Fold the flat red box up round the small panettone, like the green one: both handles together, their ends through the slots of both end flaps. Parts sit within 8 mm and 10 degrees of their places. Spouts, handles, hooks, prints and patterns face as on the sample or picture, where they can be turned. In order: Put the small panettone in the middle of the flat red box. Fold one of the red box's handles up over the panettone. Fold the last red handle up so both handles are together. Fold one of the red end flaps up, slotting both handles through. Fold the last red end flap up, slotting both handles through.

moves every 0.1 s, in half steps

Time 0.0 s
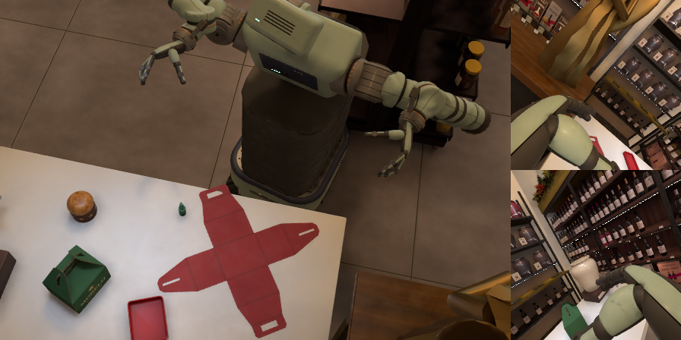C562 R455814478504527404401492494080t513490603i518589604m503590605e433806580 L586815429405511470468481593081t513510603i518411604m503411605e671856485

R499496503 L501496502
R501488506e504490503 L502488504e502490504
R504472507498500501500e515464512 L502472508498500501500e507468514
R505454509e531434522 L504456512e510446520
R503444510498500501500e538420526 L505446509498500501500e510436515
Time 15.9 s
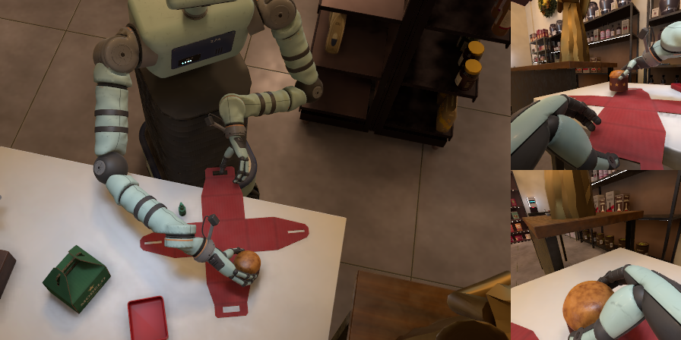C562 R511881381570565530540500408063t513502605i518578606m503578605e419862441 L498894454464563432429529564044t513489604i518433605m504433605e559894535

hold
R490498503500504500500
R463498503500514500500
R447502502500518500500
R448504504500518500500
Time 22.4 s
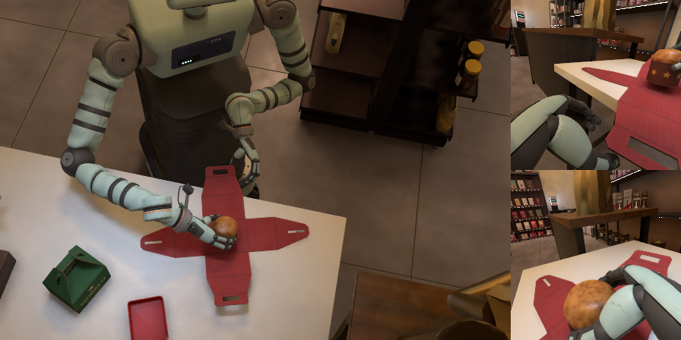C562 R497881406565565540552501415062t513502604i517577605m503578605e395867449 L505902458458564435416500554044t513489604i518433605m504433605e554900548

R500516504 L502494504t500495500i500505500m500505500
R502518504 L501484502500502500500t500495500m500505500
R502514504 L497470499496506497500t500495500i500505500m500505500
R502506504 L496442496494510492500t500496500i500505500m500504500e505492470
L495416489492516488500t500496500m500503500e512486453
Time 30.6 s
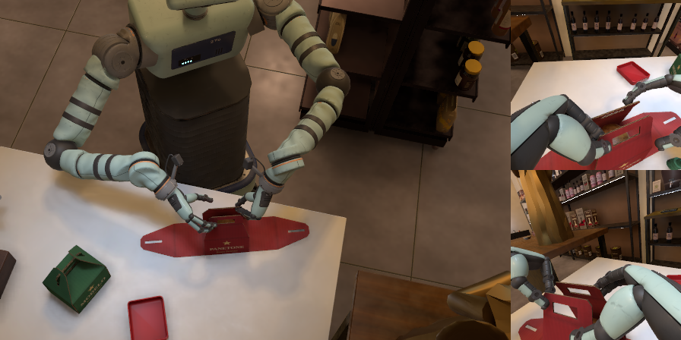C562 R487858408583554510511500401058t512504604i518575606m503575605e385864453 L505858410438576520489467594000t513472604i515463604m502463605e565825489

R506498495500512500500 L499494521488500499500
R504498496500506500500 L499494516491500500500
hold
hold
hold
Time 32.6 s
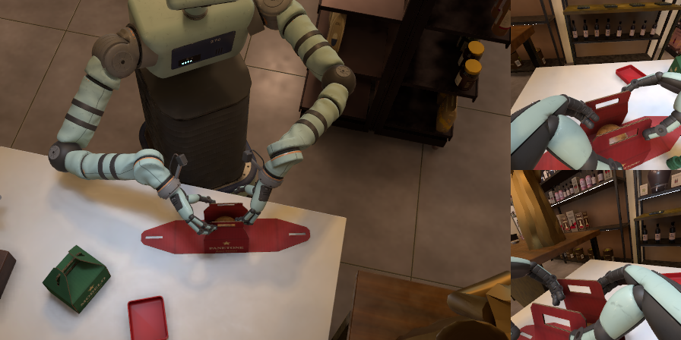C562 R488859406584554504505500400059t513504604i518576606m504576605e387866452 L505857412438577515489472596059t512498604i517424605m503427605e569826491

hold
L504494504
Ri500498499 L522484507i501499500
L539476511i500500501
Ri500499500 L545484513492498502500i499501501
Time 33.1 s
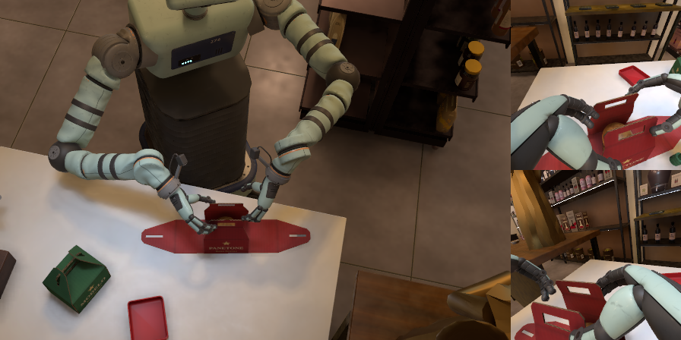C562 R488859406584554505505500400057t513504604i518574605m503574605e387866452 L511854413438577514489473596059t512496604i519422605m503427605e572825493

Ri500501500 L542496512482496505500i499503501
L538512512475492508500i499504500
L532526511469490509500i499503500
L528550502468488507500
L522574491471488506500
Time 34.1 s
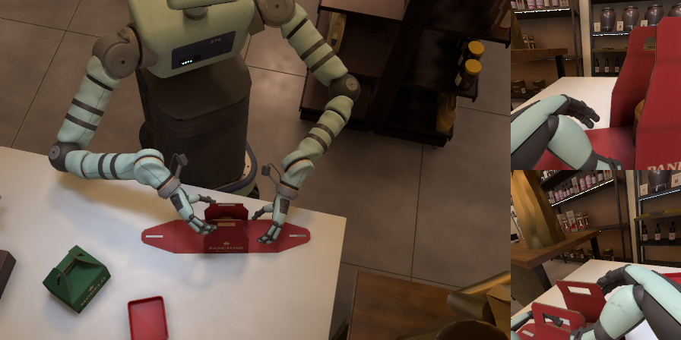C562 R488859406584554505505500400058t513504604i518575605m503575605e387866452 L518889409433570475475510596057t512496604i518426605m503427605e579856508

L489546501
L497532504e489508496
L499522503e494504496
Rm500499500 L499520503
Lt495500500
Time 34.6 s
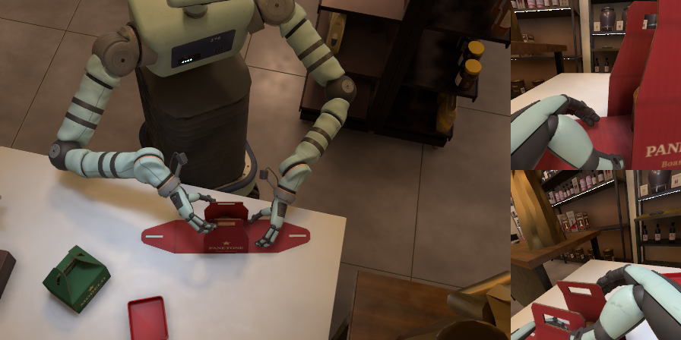C562 R488858407584554504505500400058t513504604i518575605m503575605e387866452 L518894410433570474475511596056t517494604i518426605m506425605e577860508

L497518499
Lt492501500
Rt500503500i500496500m500497500 Lt491501500
R501502502498504501500t500509500i500490500m500492500 Lt490502500m497502501
R502504504498508501500t500513500i500487500m500488500 Lt489502500
R502506504498510501500t500512500i500487500m500488500 Lt488502500
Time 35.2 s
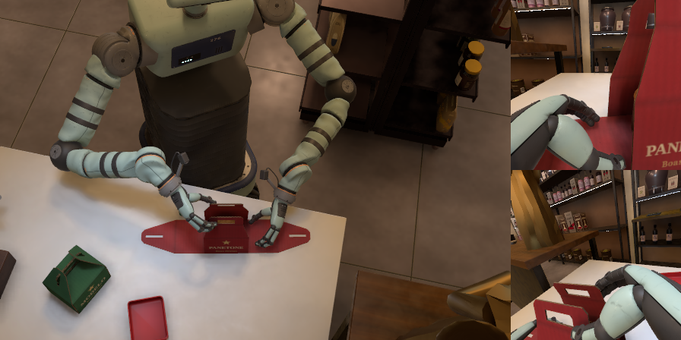C562 R488859407584554501502499400044t513510604i518566605m503569606e387867453 L518894409433569474475511596056t518494604i518426605m506425605e577859507

R502506504498508501500t500511500i500488500m500488500 Lt487502500m496503501
R501504502498506501500t500510500i500489500m500501499 Lt486502500
R501502497497502499500t500510500i500489500 Lt485502499
Rt500510500i500501500 Lm496503500
R501500497498500501500t500502499i500499499m500496500 Lt493499499i500503500m498502500
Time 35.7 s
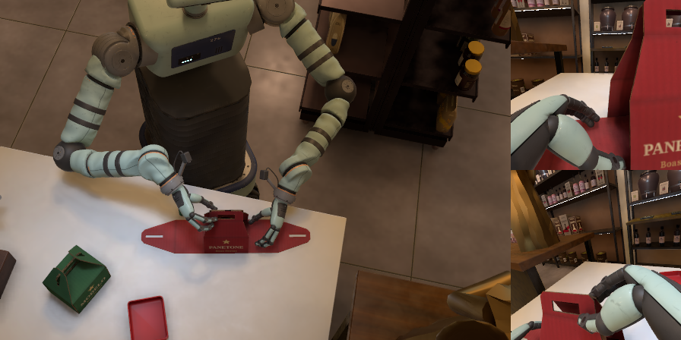C562 R488860407584554497498497400023t513523605i518553606m503564605e389870454 L518894409433569474475511596056t517495605i518426605m505426605e577859507

R501502497498500501500t501509496i499493497m500492499 Lt496492500i500507500m499504500
R500502496t501516493i499485495m500489498 Lt497485499i500511500m499506500
R500502496497500499500t502520492i499485494m500491498 Lt496487499i500507500
Rt502519493i499486495m500493499 Lt495492499i500501500m497505500
R498498496t502520492i499487495m500495499 Lt494500500i500496500m497503501
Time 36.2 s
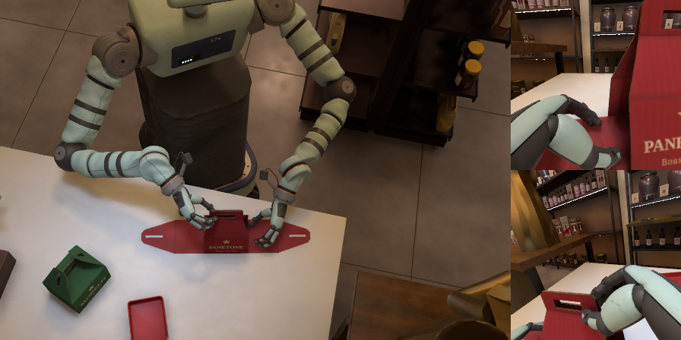C562 R489861407584554496498495400008t513529602i517547603m503554603e389871454 L518894409433569474474512596043t519486605i518436605m507426604e577860508

Lt494504500i500495500
Rt503520491i500487495m500496499 Lt494505500i500495500m497502501
Rt503520491i501487494m500496499 Lt494506500i500496500
Ri501486494 Lt494507500m497501501
Rt503520491m500497500 Li500498500
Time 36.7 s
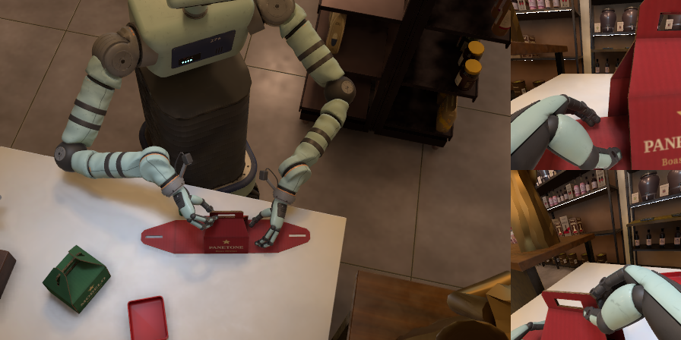C562 R489862407584554496498495400000t513533602i519544603m503547602e389871454 L518894409433569473474512596046t519486604i518429605m507426604e577860508

Ri498486494 Lt494507500
Rt504521491i500485494m500497500
Rt504520491 Lt494508500i500499500
Rt504519492i501486494
Lm497500501
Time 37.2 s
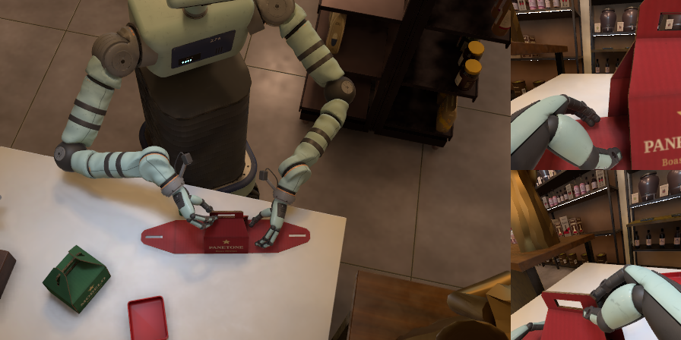C562 R489861407584554496498495400000t513533603i518543604m503546603e389871454 L518894409433569473474512596047t519487604i518428605m507426604e577861508

R499498503504500500500t503521490i498486493 L497516504502502499500
R500500504509500500500t503525488i495486493m501495498 L497516504499502498500
R502504504509500500500t502519493i495491496m500497499 L497516504501500497500
R502508504t503519492i497488495m500495498 L496516502
R503514501t503520491i498484493m500493497
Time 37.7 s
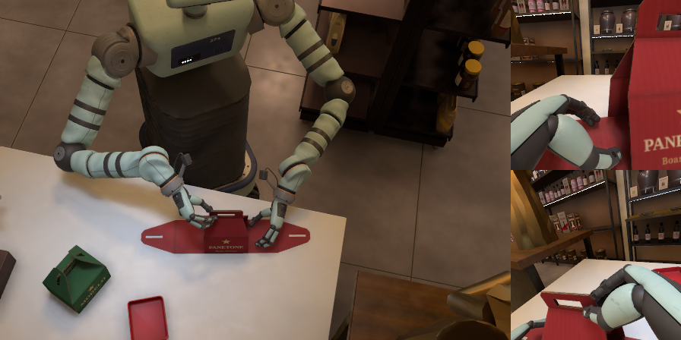C562 R489862407584554498497500400000t513534603i516545605m503548604e389870454 L518894409434569472475514596047t519486604i518427605m506426604e577861508

R503520501t503522489i500481491m500492496 L496516502502500499500
R503526501
R504526498
R504520498 L497516499
hold
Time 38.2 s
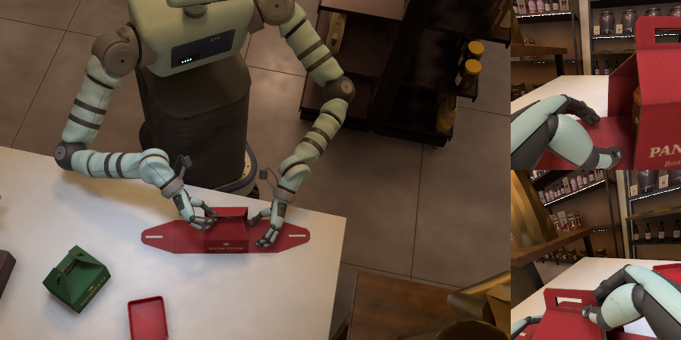C562 R489865407584554498498500400000t514533604i517544605m503546602e389872455 L518894409433569472475514596047t520486604i518427605m506426604e577861508

hold
hold
R504504498
hold
hold
R504502498498500501500 L498496501m499501501
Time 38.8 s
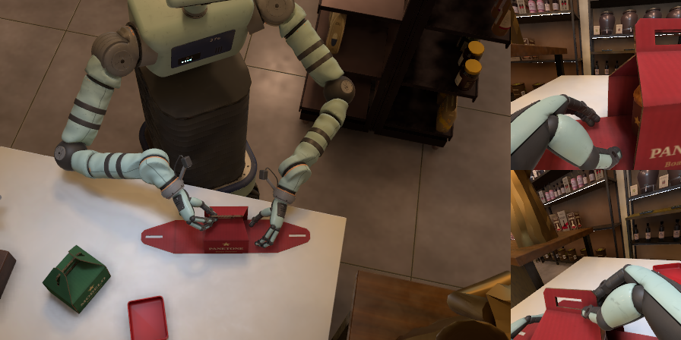C562 R489865407584554498498500400000t514533604i517544605m503546602e389872455 L518894409434569472475514596047t519486604i518427605m506426604e577861508

R502498499496500500500 L503474501504504500500t493509501i500499500m499500501
R502496499494500501500 L513454498502516504500t494509501i500498500m498499501
R501494502494500501500t500523489m501494497 L527440500501524506500i500497500m498498500e525416483
R500494504495500498500 L538434496502528508500t499503500e512456492
R499494503495500498500 L537434497501530511500
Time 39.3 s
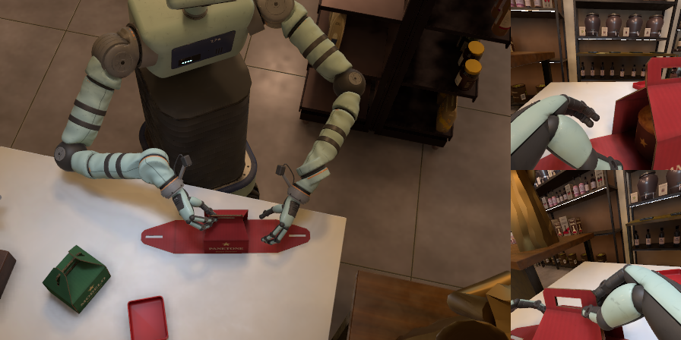C562 R488864407584554495498495400000t514533603i518544606m504545602e388872456 L524881408427567487492511599060t513497605i518425605m503424605e581848506

R500498500496500500500 L521456501500522509500
L507480501500510504500
L499494503
hold
hold
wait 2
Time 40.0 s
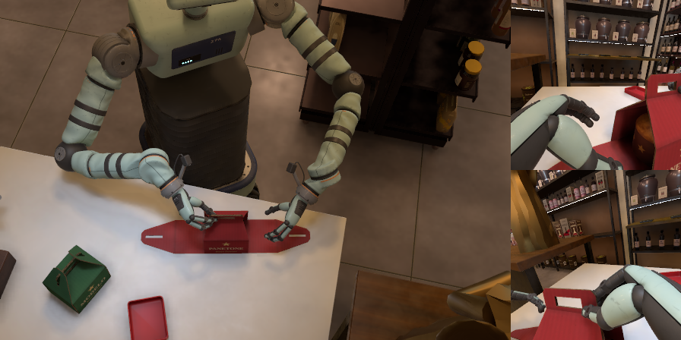C562 R488864406584553494497493400000t514533603i518544606m504544602e388873456 L526877409424564492499511599060t512497605i518424605m503424605e581850506

Rt499522490i498481490 L499500503
hold
hold
hold
hold
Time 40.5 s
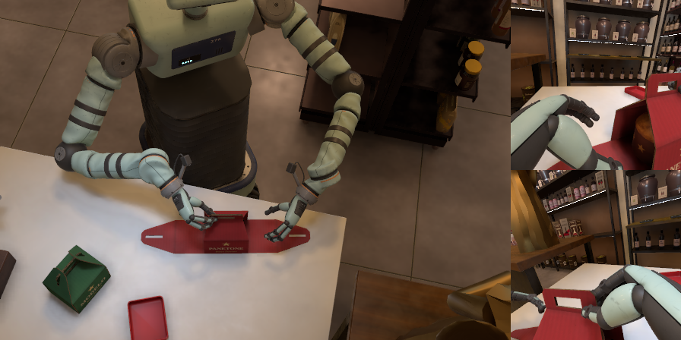C562 R488864406584553494497493400000t514533604i518544605m504545602e388873456 L526878409424564492499511599060t512497605i518424605m503424605e581850506

L523488511500486504500t500499500i500501500m500502500
L547478519502472508500t500494500i500507500m500507500
L556474523503468510500t500489500i500511500m500512500
L556474521503466510500t500489500i500511500m500512500e540444536
L556472521502466508500t500490500i500512500m500512500
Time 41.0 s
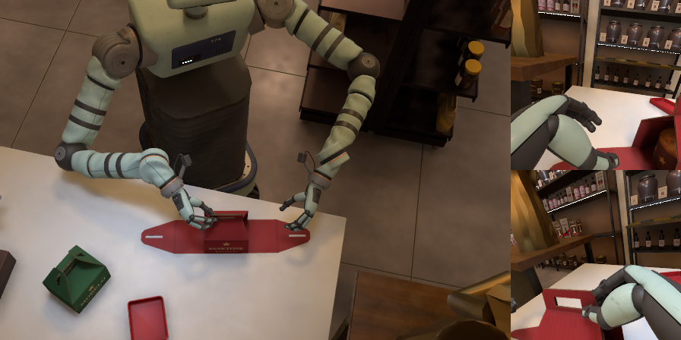C562 R488864406584554494497493400000t514533604i518544605m504545602e388873456 L537873412424559475475509596042t513489605i518434606m503435605e590841514

L554472522503468510500t500490500i500512500m500511500
L549474522504470512500t500490500i500506500m500505500
R502498499 L551474521503468510500t500496500i500505500m500504500
R503492496501496497500 L553474520503466510500t500495500m500502500
R503482492501492493500 L550478519503468510500t500497499i500505499
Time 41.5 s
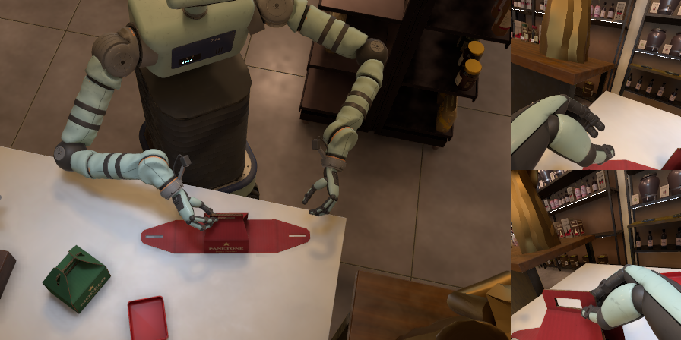C562 R489863406585553495499494400000t514533604i518544605m504544602e388872456 L552866417430554453446503584021t513478605i518445606m503444605e597840526

R503468487500490491500 L539502516501476506500t500498500i500501500
R503454483500488491500t499515494i498487494m500496498 L527532513500486504500t500499500
R503448479501486488500t500514494i498488494 L516564510
R503450479501486488500 L508586507i500499500
R502464486501490493500t501516493i499487494 L506594508500498500500
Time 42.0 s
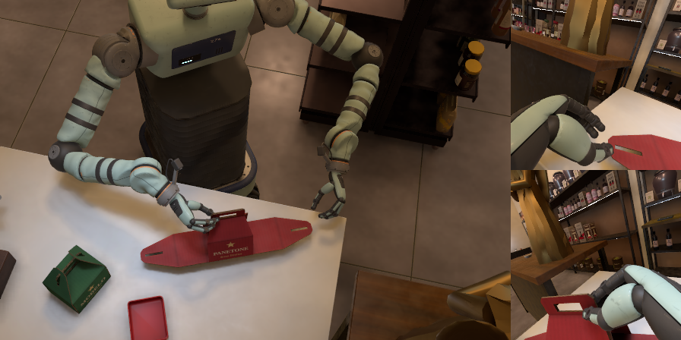C562 R490851400589544507511494401000t512532604i516543605m504545602e387864451 L560880420434551445436500577018t513476605i518446606m503445605e597850532

R499478494500494496500t502519492i500485493m500495497 L505590509
R499488498t503521490i501483491m500494497 L504554507
Rt503523490i502481490 L500516504
hold
Ri499482491m500494497
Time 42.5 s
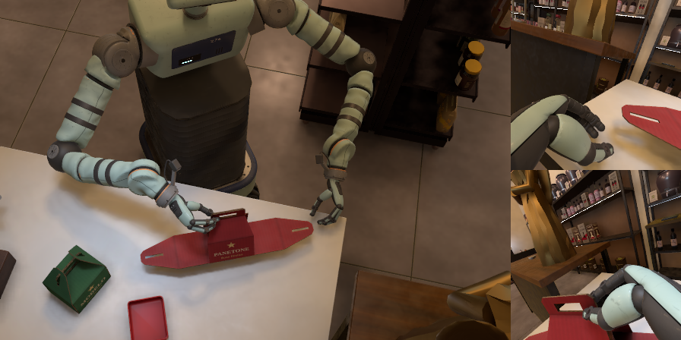C562 R490849400590543509512494401000t512533604i517543605m504545602e387862450 L561890421434551445436500577018t513476605i518446605m503445605e594859534

hold
hold
R499498503 L498494501
Rt504524489i498484491
hold
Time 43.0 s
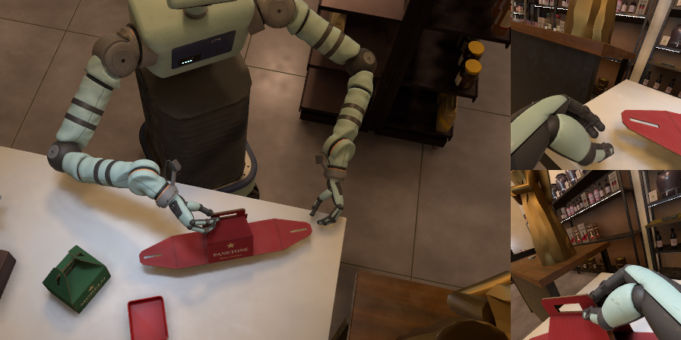C562 R490850400590543509512494401000t512532604i518543605m504545602e387862450 L561890420434551445436500577018t513476605i518446605m503445605e594859534

hold
hold
R499494503 L480496483500498500500
R499492503 L461496464500494500500e471524456
R498496501 L457492459
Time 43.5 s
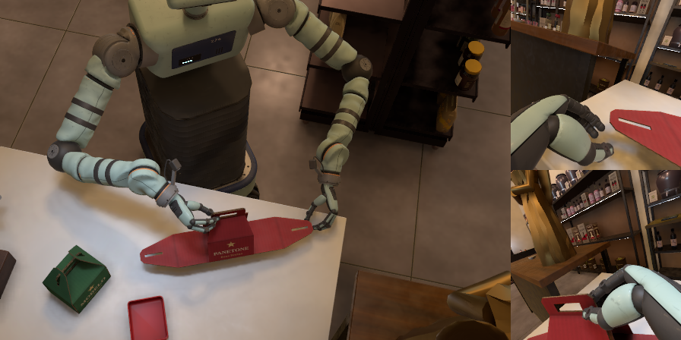C562 R490849400590543509512494401000t512532604i518543605m504545602e387862450 L555890415435551444434500575018t513476605i518445605m503445605e591861529

R497502499 L460486466
R498516496504500498500 L465466475
R500530491505500497500 L468448485
R499538489505500497500 L463438489500504500500
R498542487506500499500 L457438490501508497500
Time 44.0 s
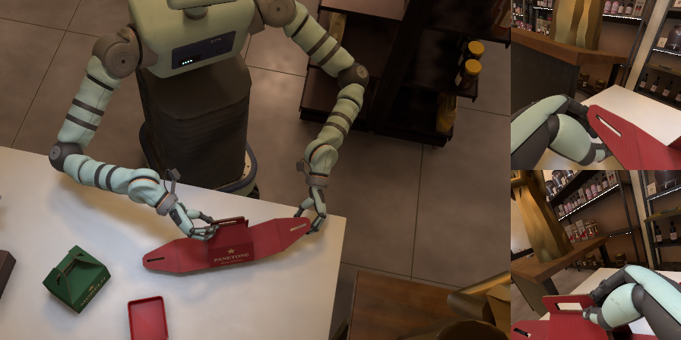C562 R490857397590541511512498401000t512532604i518543605m504545602e387865451 L545879409435552445435500576018t513476605i518445605m503445605e587860521

R499536489504500500500t504523489m500493496 L452442489501516497500
R499528494503500501500 L447448489503522496500
R500520500502500504500 L444454488504526494500e494436456
R499516503500500504500 L439462486504530494500e487434453
R499516503498500505500 L436474485504532494500
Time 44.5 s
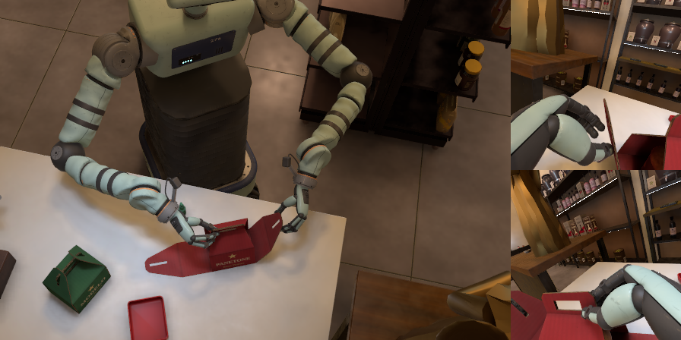C562 R490863396590543511513500401000t514532604i518543605m503544602e388867452 L532868405427556460452500588018t512476605i518445605m503445605e586845510

R500516500498500505500 L436484483504532494500
R500512500 L437488482503532492500
R498508501 L441492485503532492500
R498506501501502502500 L462496492502520495500
L487498500
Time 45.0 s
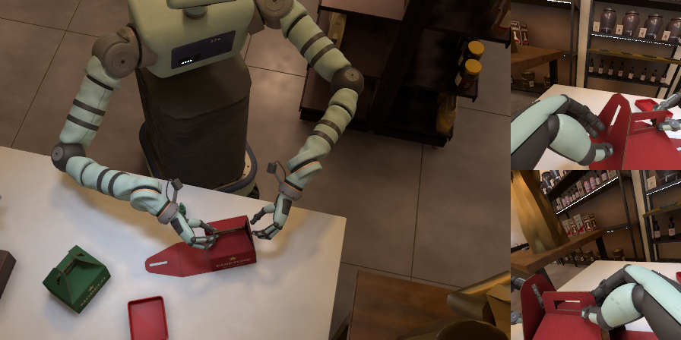C562 R490866395589545511512499401000t514532604i518543605m504544601e388867453 L516866401423562482477500597018t513476605i518445605m503445605e578838499

R501502502501500502500
hold
L499496503
R498500501498500501500
R499500498493500499500
R500500496487500497500
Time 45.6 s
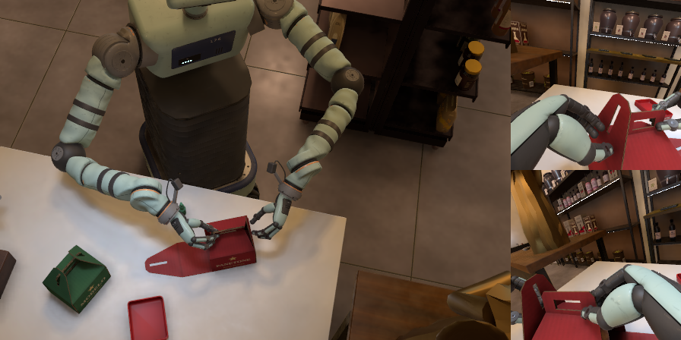C562 R490865395589545510513497401000t514532604i518543605m504544601e388868453 L516866402423562482477500597018t513476605i518445605m503445605e578838499

R500500496485502496500 L494498501
R500500496486502498500 L491498500
R500500496490500498500 L489498501
R501502497 L488498499
L488498499
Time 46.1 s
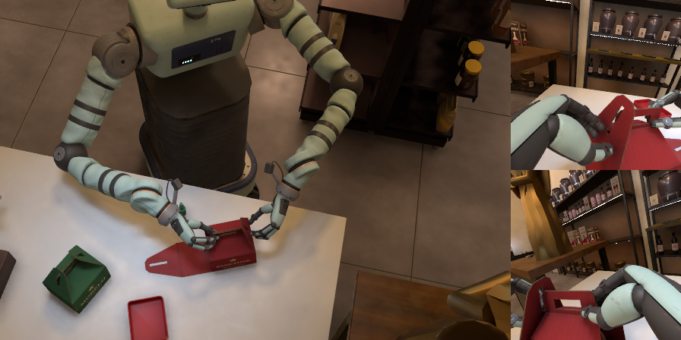C562 R490865394590544506513487402000t514532604i518543605m503544601e389870454 L515866401423562482477500597018t513476605i518446605m503445605e577838498

L487500500
hold
hold
R502502504
R503502505 L487502502
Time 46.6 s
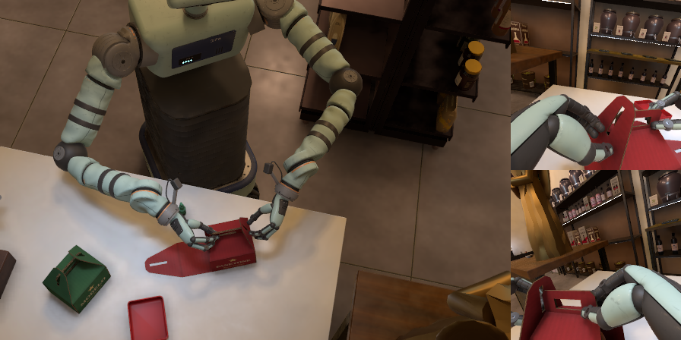C562 R490865394590544505512487402000t514532604i518543605m503544601e388870454 L514866401423561481477500597017t513476605i517447605m503445605e576837498

R503502505 L487502500
Rt500523489 L485504501
L483504502i501497501
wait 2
R503502505 L493502504i501496501
L498502505
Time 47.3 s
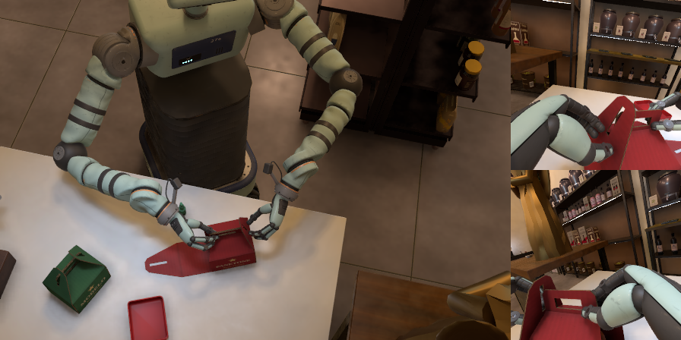C562 R490865394590544505512487402000t514533604i518544605m503544601e388870455 L514866401423561481477500597018t513476605i518446605m503445605e576837498

R503502505 L500500504500502500500t500500499i501497501
L499496503
L496498502t501500500
L492498502t500500501i500501500
L489500501
